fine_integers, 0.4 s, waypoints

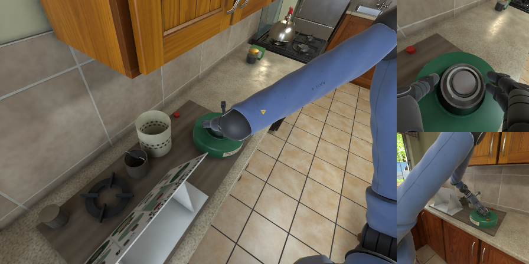R 737 -229 114, 49 -49 -72, -63 -77 10, 104, tips 0 -64 177, 15 62 178, -15 63 178. Camera 371 279 739, 46 -47 -75, -64 -76 8
73661,-22911,11428,25086,-8320,9484,10408,0,-6410,17651,1517,6182,17821,-1517,6313,17830

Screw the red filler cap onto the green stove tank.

74949,-22512,15452,25299,-6984,9335,7895,0,-5112,17651,1517,4875,17820,-1517,5084,17830
